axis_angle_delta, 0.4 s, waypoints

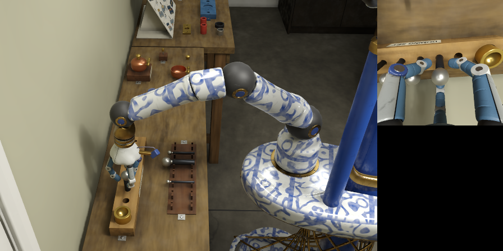R 566 252 92, 4 3 -100, 34 94 4, 36, tips 0 -26 147, 22 13 146, -23 14 147. Base. Camera 149 1090 1060, 19 -75 -63, -97 -26 1

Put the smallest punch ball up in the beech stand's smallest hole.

position: -0.1 -0.1 5.3; gripper: 3.6; thumb: 0.0 0.0 0.0; index: 0.0 0.0 0.0; middle: 0.0 0.0 0.0
base: 0.0 0.0 0.0
